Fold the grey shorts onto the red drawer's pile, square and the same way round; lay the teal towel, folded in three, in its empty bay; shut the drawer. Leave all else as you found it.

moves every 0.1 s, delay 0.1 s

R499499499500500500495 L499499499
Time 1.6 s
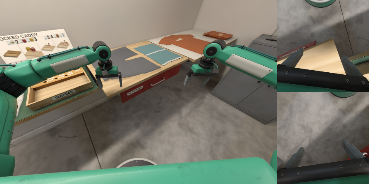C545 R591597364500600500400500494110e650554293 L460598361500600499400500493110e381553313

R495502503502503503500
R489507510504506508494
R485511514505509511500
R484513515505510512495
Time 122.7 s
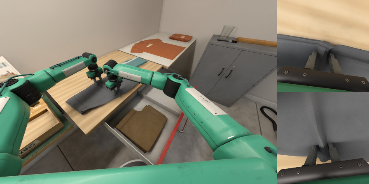C545 R462626373500600500556500583033e548576337 L420627401500600500556500583034e384566315

R501502499500500500497
L501501499500500500497
hold
hold
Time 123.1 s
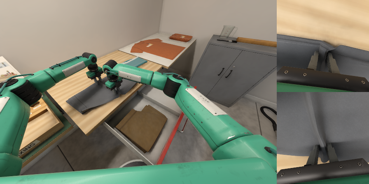C545 R462626373500600500556500583025e548576337 L420627401500600500556500583025e384566315

R501502500500500500495 L500501499500500501495
hold
hold
R501502500500500500493 L501501500500500500493
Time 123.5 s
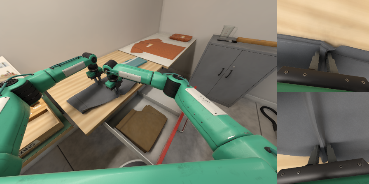C545 R462626373500600500556500583021e548576337 L420627401500600500556500583021e384566315

hold
R501502499500500500497 L500502499500500500497
L500502499
hold
R501502499500500500495 L500502499500500500495
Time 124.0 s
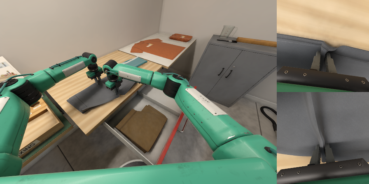C545 R462626373500600500556500583014e548576337 L420627401500600500556500583015e384566315

hold
L500503499500500501495
hold
R501502499500500500496 L500503499500500501496
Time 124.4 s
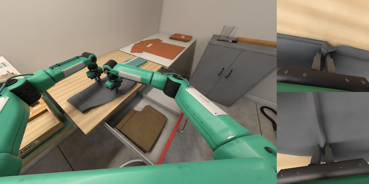C545 R462626373500600500556500583012e548576337 L420626401500600500556500583012e384566315

hold
hold
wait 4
R501498499 L500500499
R501494499 L500495499
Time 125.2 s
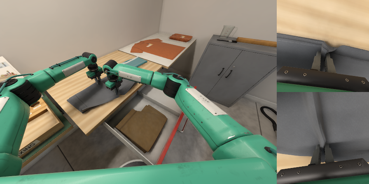C545 R462626373500600501556500583012e548576337 L420626401500600500556500583012e384566315

R501487499 L500488499
R501480499 L500481498500500500504
R501474499 L500474498
R501470499 L500470499
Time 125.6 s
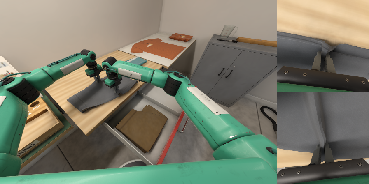C545 R462620373500600500556500583011e548574337 L420621400500600500556500583011e384564314

R501467499e495487501 L501466499e503483504
R501465499 L502464499
R501464499 L501463499
R501464499 L501464499
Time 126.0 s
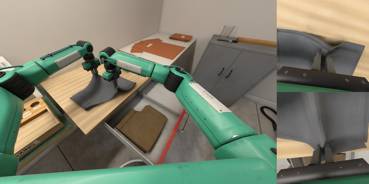C545 R462607373500600500556500583011e548568338 L420607400500600500556500583011e384558314

R501466499e496475501 L501466499
R501469499e497473500 L501468499e506485503
R502473499e496479500 L501474498
R501479498e497487499 L501478499
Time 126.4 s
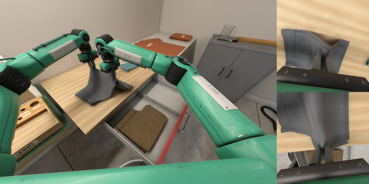C545 R462593373500600500556500583011e547558338 L420593400500600500556500583011e385552314

R501490498 L501489499
L501496499
hold
hold
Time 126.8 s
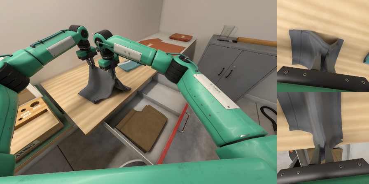C545 R462589373500600500556500583011e547554338 L420590400500600500556500583011e385549314

hold
L501499499
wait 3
R502487499e498489499 L501487499
R502475499e497476498 L501475499
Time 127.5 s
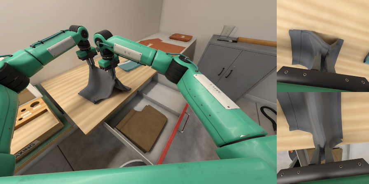C545 R462589373500600500556500583011e547554338 L420590400500600500556500583011e385549314

R502468498e497474497 L502468498
R501470497e496474496 L502469497
R501471498e496474495 L501470498
R502470499e495477495 L501470498
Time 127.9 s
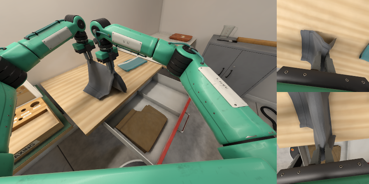C545 R462577373500600500556500583011e546544337 L420578400500600500556500583011e387544315

R504469498500499500500e496479495 L502469497500499500500
R506469498500498500500e498475494 L504468495500497500500
R511468499500493500500e502476494 L505468488500493501500
R515469500500489500500e506477494 L506469482500489501500e498483494
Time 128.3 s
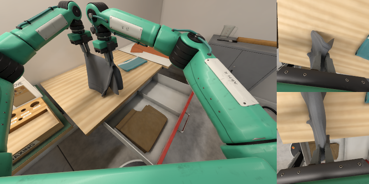C545 R464565373500600500554500584011e546533335 L421565399500600500553500585011e389538315

R517477500500487500500e510481496 L506477479500487500500e493482490
R517486499500487500500e511488498 L507485478500487500500e491483489
R517493499500487500500 L508493479500487500500e491488489
R516496500500488500500 L509496480500488500500e491493490
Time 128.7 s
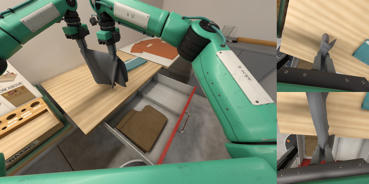C545 R470557373500600500537500593011e551525334 L423557391499600501537500593011e386530311

R516498500500488500500 L509498479499488500500e492497493
R515498500499487500500e511498500 L509498478499487499500e491499493
R515498500500487500500e511494499 L510498478500487499500
R515497500500487500500e510494499 L511497478500487500500
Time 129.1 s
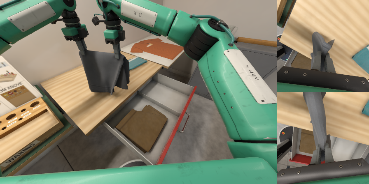C545 R476556374500600500519500598011e557524334 L426557382500600500519500598011e381528306

R514498499500487500500 L513497477500487500500
R514498500500487500500 L513498477500487500504
R514499500500487500500 L514499477500487500500
R514499500500487500500 L514498477499487500500
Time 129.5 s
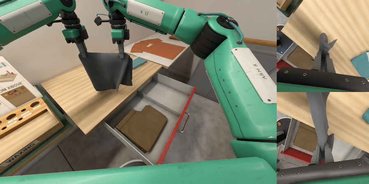C545 R482556374500600500500500600011e562523334 L431557373500600501500499600011e377527303

R513498500500487500497 L515498476499487500500
R513498499500487500497 L517498476500487500500
R513499499500487500497e510496498 L517498476500487500500
R513499498500487500497e510492497 L518498476500487500500
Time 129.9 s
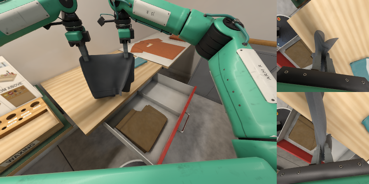C545 R487556374500600500481500598009e567524334 L438557364500600500481500598010e375527301

R512498498500487500500e510495497 L519498475500486500500
R512499498500486500497 L520498475500486500500e501494498
R512500497500485500500 L522499475500486499504e503491498
R513500497500485500500 L524499474500485499504
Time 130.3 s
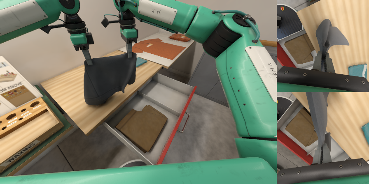C545 R491556374500600500462500592004e572521333 L445556354500600500462500592009e374524299

R513500496500485500504 L525500472500485500504
R512500495499485500500 L525500473500485500504
R511500494499485500500 L526501474499485500500
R510501494500486500500 L526501475499486500500
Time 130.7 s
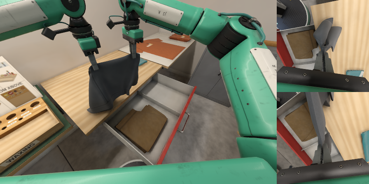C545 R496556373500600500443500582004e577523333 L455557343500600501442499582004e376521299

R510502495500487501500 L524501477500487500500
R509502494500488501500 L522501479500489500500
R508503493500490500500 L520502482500490499500e510491503
R508504493500492500500 L518504484500492499500
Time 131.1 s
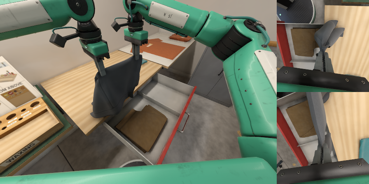C545 R500557371500600500428500570004e581525333 L465558334499600500429500570004e380517300

R507510494500494500500 L516509486500493500500
R507517494500495500500 L514517487500495500500
R506526495500496500500 L512526490500496500500
R505533495500496500500 L509533492500497500500
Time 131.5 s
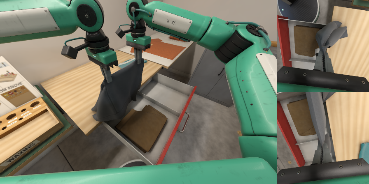C545 R502563369500600500423500563004e585527333 L471564329500600500423499563004e383515302

R503534497 L505533495
R501531498 L502531498500499499500
R500528498 L500528499
R500527498e503512502 L500527499
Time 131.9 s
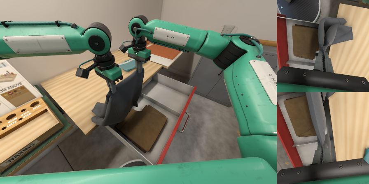C545 R503577368500600500421500561004e589535335 L473578328500600500421500561004e383521305

R500525499 L501525499
R501523499 L500523499
R501514499 L500514499
R500504499 L500504498
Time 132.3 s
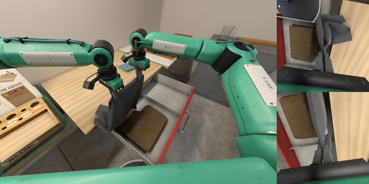C545 R503588368500600500421500561004e590540335 L473589328500600500421500561004e383526308

hold
hold
R501499499
hold
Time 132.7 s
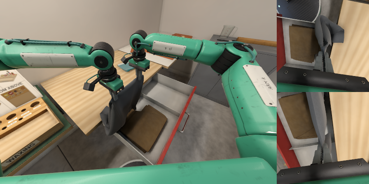C545 R503588368500600500421500561004e590540336 L473589328500600500421500561004e383527308

hold
hold
hold
hold
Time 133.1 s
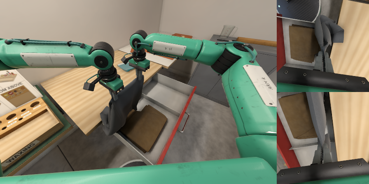C545 R503588368500600500421500561004e590540335 L473589328500600500421500561004e383527308

hold
hold
hold
hold
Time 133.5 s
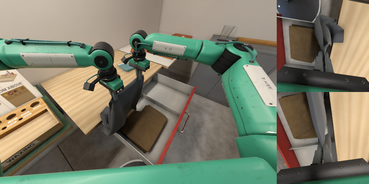C545 R503588368500600500421500561004e590540335 L473589328500600500421500561004e383527308

hold
hold
hold
hold
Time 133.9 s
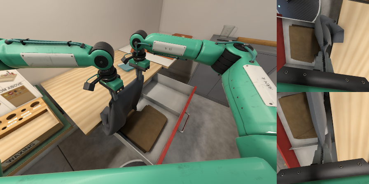C545 R503588368500600500421500561004e590540335 L473589328500600500421500561004e383527308

hold
hold
hold
hold
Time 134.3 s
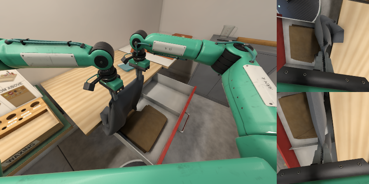C545 R503588368500600500421500561004e590540335 L473589328500600500421500561004e383527308

hold
hold
hold
hold
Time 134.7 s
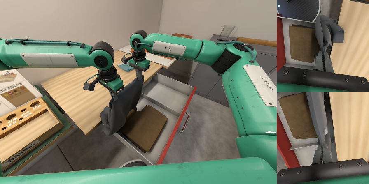C545 R503588368500600500421500561004e590540335 L473589328500600500421500561004e383527308

hold
hold
hold
hold
hold
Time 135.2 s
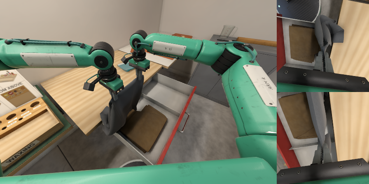C545 R503588368500600500421500561004e590540335 L473589328500600500421500561004e383527308

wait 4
R500498499
R500495499e498497500 L501496499e501500502
R500491499e498492500 L500491499e501495502
R500486499e499488501 L500486499e500489501
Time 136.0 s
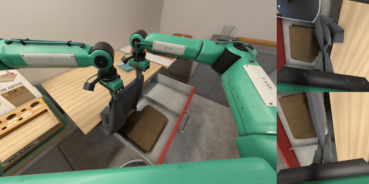C545 R503588368500600500421500561004e590540335 L473589328500600500421500561004e383527308

R501483498e499485501 L500482499e501484501
R501479498e499481501 L501478499e501481501
R501475499e498478500 L501474499e501478501
R500471499e498476500 L501471499e501476500
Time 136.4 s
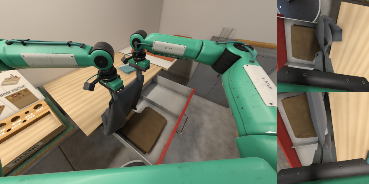C545 R503588368500600500421500561004e590540335 L473589328500600500421500561004e383528308

R500472499e498477500 L500472499e501477500
R500476499e498479501 L500475498e500479501
R500477499e498479501 L500476498e500479501
R501476499e499478501 L501477499e501478501
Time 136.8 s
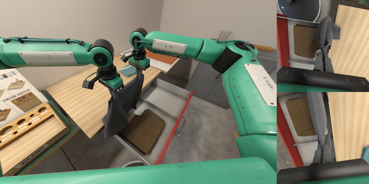C545 R503587368500600500421500561004e590539335 L473587328500600500421500561004e383527308

R501476499e499478500 L501477499e501478501
R501478498e499480501 L500478499e501480501
R500478498e498480501 L500477499e500480501
R500476499e498479501 L500476499e501479501
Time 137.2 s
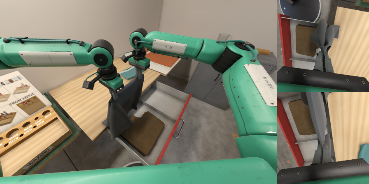C545 R503587368500600500421500561004e590539335 L473587328500600500421500561004e383527308

R500475499e498478500 L501475499e501478501
R501477499e499479500 L501477498e501479501
R501479498e499480501 L500478498e501480501
R501478499e499480501 L500478499e500479501
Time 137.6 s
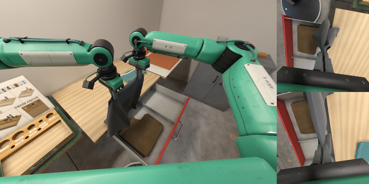C545 R503587368500600500421500561004e590539335 L473587328500600500421500561004e383527308

R500475499e498478501 L500475499e501478501
R500475499e498477501 L501475499e501477501
R500476498e498478501 L501476498e501478501
R501476498e498478501 L501476498e501478501
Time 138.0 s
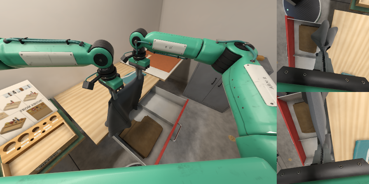C545 R503587368500600500421500561004e590539335 L473588328500600500421500561004e383527307

R501476499e499478501 L500475499e501478501
R501476499e498478501 L500475499e501478501
R500475499e498478501 L500475499e501478501
R500475498e498478501 L500475499e501477501
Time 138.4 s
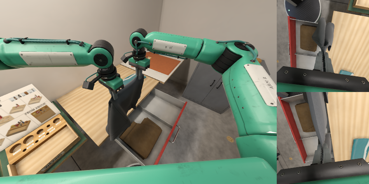C545 R503587368500600500421500561004e590540335 L473588328500600500421500561004e383527308

R500476498e498478501 L501475499e501477501
R501479498e499479501 L501478498e501479501
R501482499e499481501 L501482498e501481502
R501486499e499486501 L500486499e501486502
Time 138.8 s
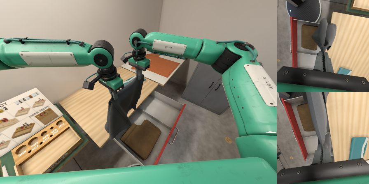C545 R503587368500600500421500561004e590540335 L473588328500600500421500561004e383527308

R501491499e498492501 L500490499e501492501
hold
hold
hold
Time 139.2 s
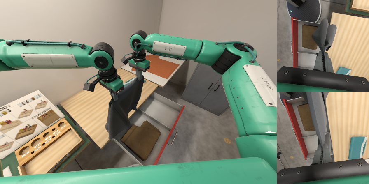C545 R503589368500600500421500561004e590540335 L473589328500600500421500561004e383528308

hold
hold
hold
hold
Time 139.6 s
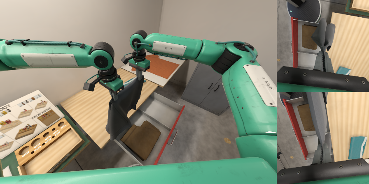C545 R503588368500600500421500561004e590540335 L473589328500600500421500561004e383528308

hold
hold
hold
hold
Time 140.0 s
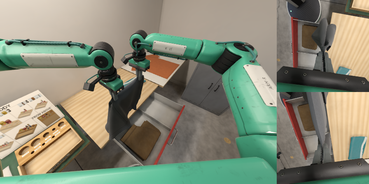C545 R503588368500600500421500561004e590540335 L473589328500600500421500561004e383528308

hold
hold
hold
hold
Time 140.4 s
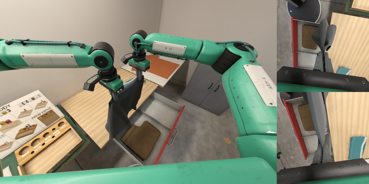C545 R503588368500600500421500561004e590540335 L473589328500600500421500561004e383528308

hold
hold
hold
hold
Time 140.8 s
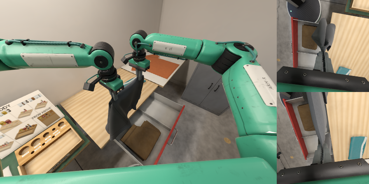C545 R503588368500600500421500561004e590540335 L473589328500600500421500561004e383528308

hold
hold
hold
hold
